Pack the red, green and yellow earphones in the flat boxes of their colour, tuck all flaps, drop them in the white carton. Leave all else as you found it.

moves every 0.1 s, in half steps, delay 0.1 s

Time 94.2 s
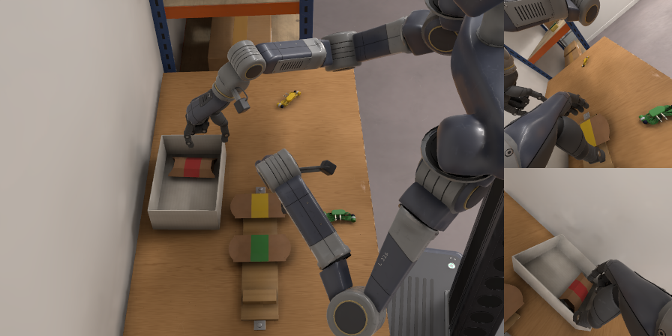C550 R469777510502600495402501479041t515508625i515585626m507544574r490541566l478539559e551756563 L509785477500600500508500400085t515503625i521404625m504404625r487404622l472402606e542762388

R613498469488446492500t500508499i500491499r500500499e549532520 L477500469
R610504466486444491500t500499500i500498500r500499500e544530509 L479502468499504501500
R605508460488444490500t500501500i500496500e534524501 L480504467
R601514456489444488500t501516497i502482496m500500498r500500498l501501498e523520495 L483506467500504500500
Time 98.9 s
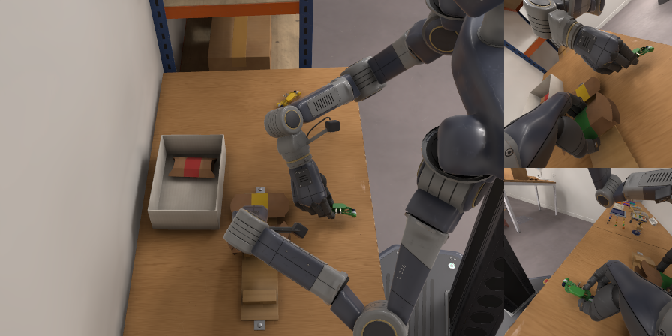C550 R537797475542591501501500400009t516529624i516563625m507544567r490540559l479540553e563771555 L497795452500600501497501400043t515483624i521424625m504426625r488418622l472419609e552763381

R489430573504544504500i501492498m500500497r500501498 L551456529511544515500i499513498r500503500l500505500e494492497
R483434584505554506500t500509498i501491498l500501499 L562462535513554518500r500503500e496496498
R476438583505560506500t500511497i501489497m500501498r499501499l500501499 L568468538515558516500t500485498r500503500l501505500e493500504
R458444569507562505500t501513497i502487496r499501499 L566472539515558516500e490502510
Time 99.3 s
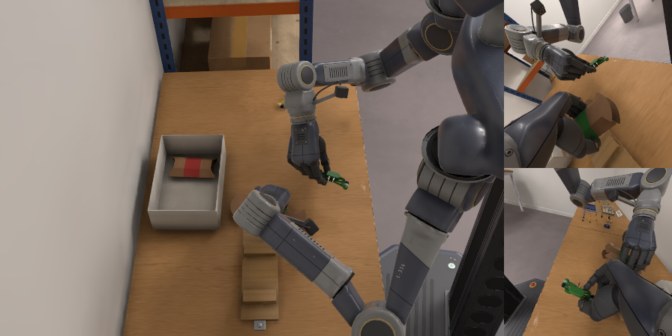C550 R534783490537592489467502406010t516529624i515563625m507544563r490541557l478541551e571772563 L507786459491599511463507407041t516484624i520426625m504429624r488420622l472422609e551762380

R440450553508562503500t501515496i503485495r500501499l500501500 L566472539515558516500e484500512
R423456538510562502500t501516495i503484494r500501499 L565472538516560515500m500501500r500503500l501504500e480498513
R414462525507560502500t500514496i502486495 L562472535516558515500e475496515
R429470514506550503500t500512497i501488497 L550476527512544513500
